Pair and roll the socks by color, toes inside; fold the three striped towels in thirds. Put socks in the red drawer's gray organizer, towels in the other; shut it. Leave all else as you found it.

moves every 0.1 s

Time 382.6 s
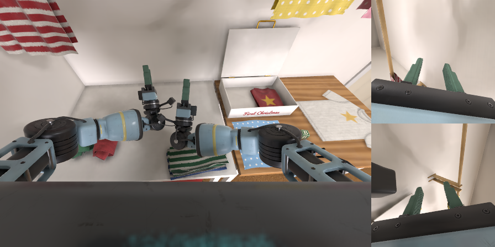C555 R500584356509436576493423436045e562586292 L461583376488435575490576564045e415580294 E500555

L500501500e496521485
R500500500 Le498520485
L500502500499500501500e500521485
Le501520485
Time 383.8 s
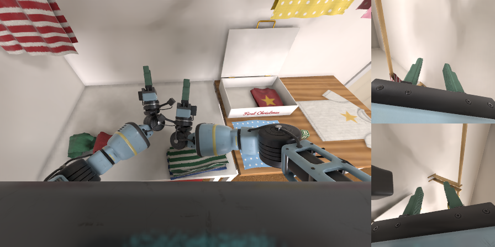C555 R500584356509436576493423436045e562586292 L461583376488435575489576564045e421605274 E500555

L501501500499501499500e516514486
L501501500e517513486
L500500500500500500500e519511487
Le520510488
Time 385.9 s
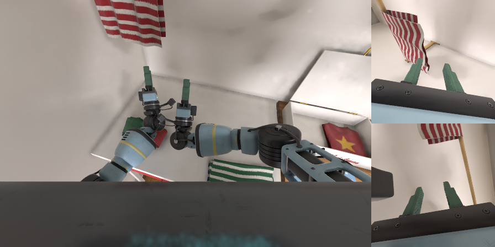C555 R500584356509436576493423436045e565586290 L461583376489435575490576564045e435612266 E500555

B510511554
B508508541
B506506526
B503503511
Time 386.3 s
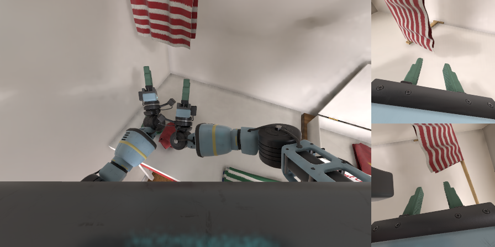C555 R501584356509436576493423436045e563586291 L461583376489435575490576564045e434612266 E500555

hold
hold
hold
hold
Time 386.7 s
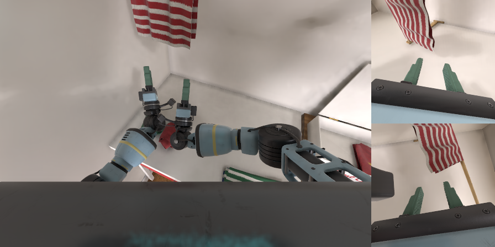C555 R500584356509436576493423436045e562586292 L461583376489435575490576564045e433612266 E500555

hold
R499495507501500500500 L500495506501500500500
R499490514502500500500 L500489512502500500500
R499488517502500500500 L499486515502500500500
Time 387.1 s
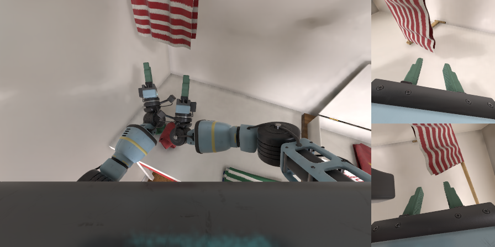C555 R500582359509435575493424435045e561585293 L461580378488434574490575565045e434611269 E500555

R499489517502500500500 L498488515502500500500
R498488516502500500500 L499488515502500500500
R498488516502500500500 L499487515502500501500
R498489517502500499500 L499487514
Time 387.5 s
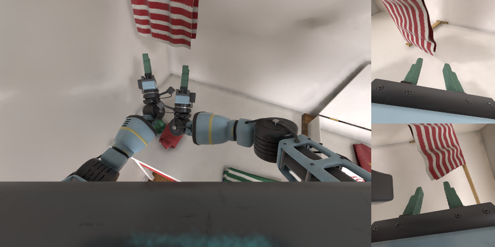C555 R500576367509432573492427432045e558582294 L460574386489431572489573568045e435606275 E500555

R498489517502499499500 L499487514502500500500
R498489516502499500500 L499488515502500500500
R499488516502500500500 L499488515502500500500
R500489515 L499489514
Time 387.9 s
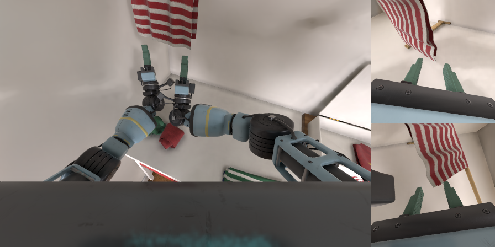C555 R499572373508430571492429430045e554579296 L460570391489430570489571570045e436600282 E500555

R501490514 L499489513
R502491514500500500500 L499490512
R501491513 L499491511
R500494508 L500495507
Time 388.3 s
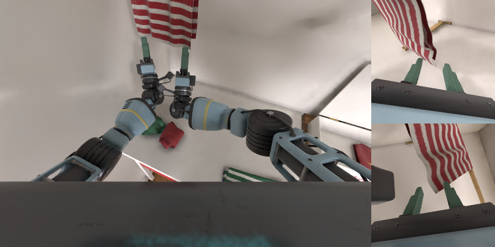C555 R499567380508429570492429430045e552577297 L459565397489429570489571570045e438595287 E500555

L500498503
hold
hold
hold
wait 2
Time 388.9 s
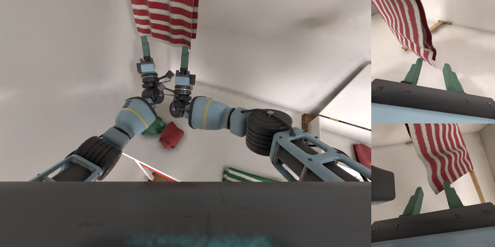C555 R499567380508429570492429430045e551577297 L459565397489430570489571570045e438594287 E500555

R501501499
hold
hold
hold
R499498502 L500499501
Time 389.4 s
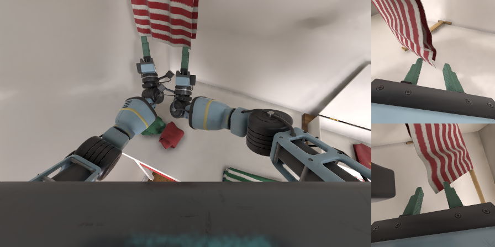C555 R500567380508429570492429430045e552577297 L459565397489430570489571570045e438594287 E500555

R498497505 L501498503
R498497506 L501497504
R498497505 L501496503
R499495503 L501495502
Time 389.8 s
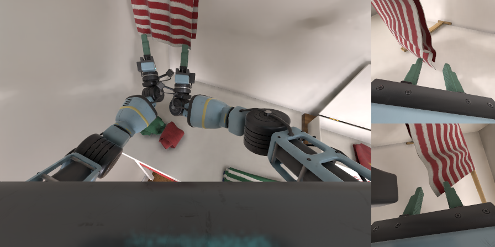C555 R499566382508429570492429430045e550576297 L460564398489429570489571570045e439593288 E500555

R500494501 L501494501
R500494500 L500494501
R500493500 L500494500
R500493500 L499494500
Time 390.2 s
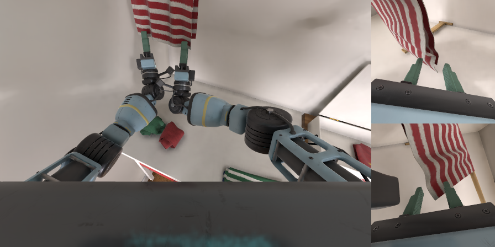C555 R499563382508430571492429430045e551575298 L460561399489430570489571570045e439592289 E500555

R500493501e502493503 L500494500
R500494501 L500494502
R500493500 L500495502
L500498502
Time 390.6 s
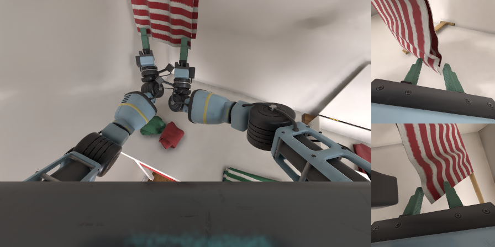C555 R499561382508429570492429430045e552572299 L460558399489430570489571570045e439592289 E500555

hold
hold
R500500500
hold
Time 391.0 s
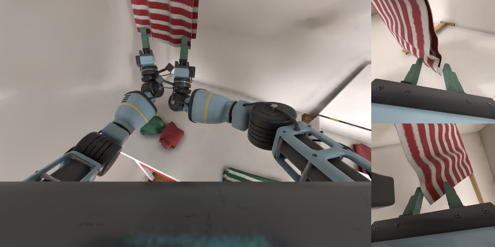C555 R499560382508429570492429430045e552572299 L460558400489430570489571570045e439592289 E500555

hold
R500500500500500500492 L500500500500500500492
hold
R500500500500500500492 L500500500500500500492
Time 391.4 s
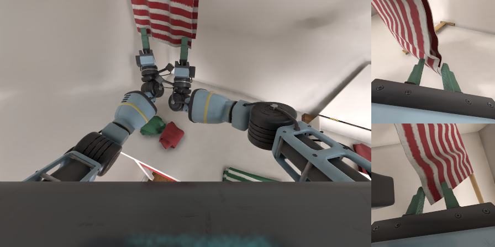C555 R499560382508429570492429430031e552572299 L460558400489430570489571570036e439592289 E500555

L500500500500500500492
R500500500500500500492
L500500500500500500492
R500500500500500500492
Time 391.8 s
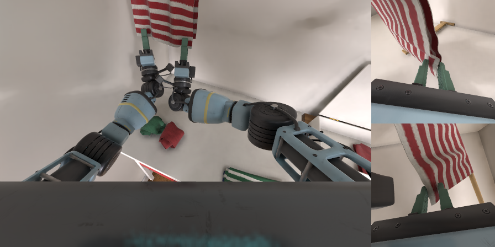C555 R499560382508429570492429430016e552572299 L460558400489430570489571570021e439592289 E500555

L500500500500500500492
R500500500500500500494
L500500500500500500494
R500500500500500500497
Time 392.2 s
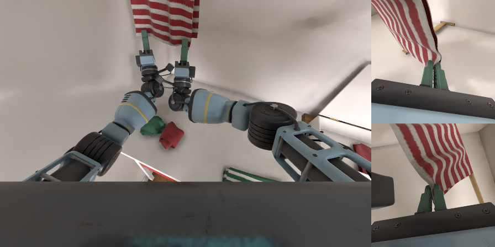C555 R499560382508429570492429430002e552572299 L460558400489430570489571570004e439592289 E500555

L500500500500500500497
R500500500500500500497
hold
hold
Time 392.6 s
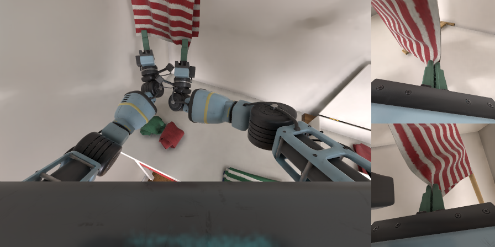C555 R499560382508429570492429430002e552572299 L460558400489430570489571570002e439592289 E500555

hold
hold
hold
hold
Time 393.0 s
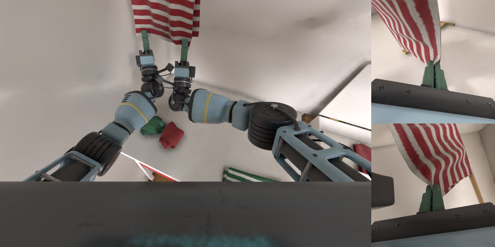C555 R499560382508429570492429430002e552572299 L460558400489430570489571570002e439592289 E500555

hold
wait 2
Le494498502
R500500499 L500499499
R502495493 L501493493500501500500
